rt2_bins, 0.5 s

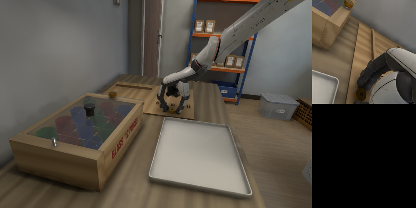R 530 -423 29, 0 1 -100, 89 -45 0, 35, tips 21 38 176, 34 94 178, 9 95 178, -14 57 94, -31 56 84. Base. Camera 632 285 376, -4 -91 -42, -100 2 6

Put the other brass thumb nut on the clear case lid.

0 128 128 128 128 128 128 221 128 133 128 128 121 128 128 121 128 128 128 128 128 128 128 128 128 128
